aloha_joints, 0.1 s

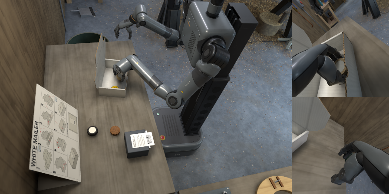R joints -10 13 1 133 3 -87 18, 456 -329 146, 0 0 -100, 97 -25 0, 68, tips 17 4 123, 27 89 125, 6 89 124, -16 89 121. L joints 25 16 -45 95 46 -67 -27, 488 -67 27, -1 0 -100, -20 98 0, 50, tips 17 -13 123, 27 -80 124, 6 -80 124, -15 -74 121. Torso joints 709. Base. Camera 560 927 1105, -16 -59 -79, -99 13 10
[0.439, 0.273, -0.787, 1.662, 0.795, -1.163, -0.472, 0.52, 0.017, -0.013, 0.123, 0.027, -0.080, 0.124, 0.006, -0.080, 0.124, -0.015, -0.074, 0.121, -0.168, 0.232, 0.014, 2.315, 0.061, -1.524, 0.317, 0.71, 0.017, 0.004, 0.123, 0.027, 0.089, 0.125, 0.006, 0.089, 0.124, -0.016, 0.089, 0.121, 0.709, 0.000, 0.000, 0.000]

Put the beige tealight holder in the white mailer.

[0.430, 0.271, -0.794, 1.647, 0.790, -1.142, -0.483, 0.37, 0.019, -0.029, 0.121, 0.026, -0.070, 0.123, 0.006, -0.074, 0.123, -0.015, -0.074, 0.121, -0.168, 0.232, 0.014, 2.316, 0.061, -1.524, 0.317, 0.71, 0.017, 0.005, 0.123, 0.027, 0.088, 0.125, 0.006, 0.088, 0.124, -0.016, 0.089, 0.121, 0.709, 0.000, 0.000, 0.000]
